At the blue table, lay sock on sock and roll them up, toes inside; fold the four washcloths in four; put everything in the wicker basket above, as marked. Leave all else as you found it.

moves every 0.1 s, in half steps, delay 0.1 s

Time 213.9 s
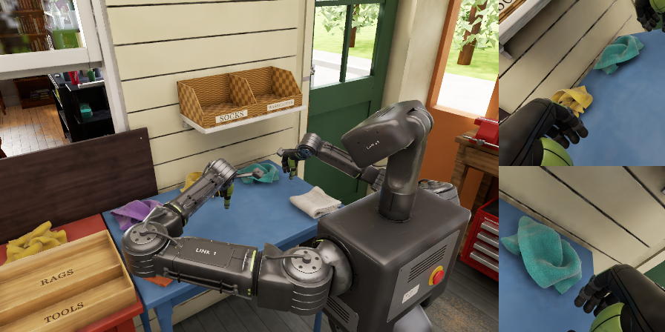C527 R539664557496599514469486594030t515525624i521569625m504569625r488570621l472572609e616648505 L480651488497599517514517402040t515480624i521426625m504426625r488425622l472423609e446615389

hold
R495498508500506500500
R489498519498512501500
R482500531498518501500
R475502539497524499500
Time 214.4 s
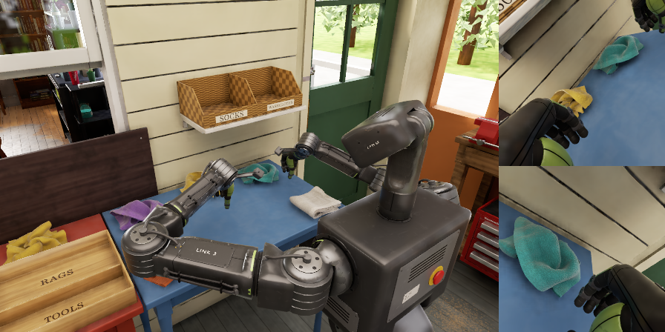C527 R538664559496599513473486595030t515525624i521569625m504569625r488570621l472572609e613647506 L480651488497598517514517402040t515480624i521426625m504426625r488425622l472423609e446615389

R474504541497528499500
R476506537497528499500
R482510531499526498500
R485516524500522500500 L502496499
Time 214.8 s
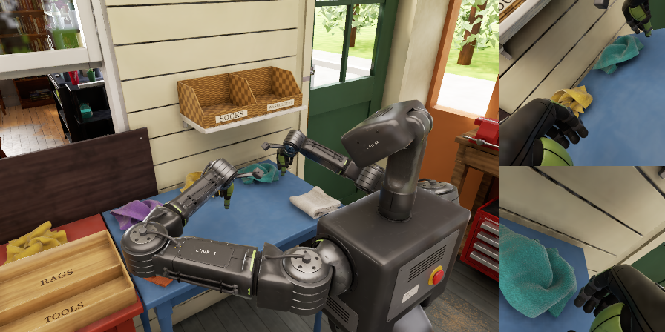C527 R532666568499599510493490599030t515525624i521569625m504569625r488570621l472572609e600644505 L480651488497599517514517402040t515480624i521426625m504426625r488425622l472423609e446615389

R487528520498518501500
R487536518498514501500
R490532511500508500500
R496520505500506500500
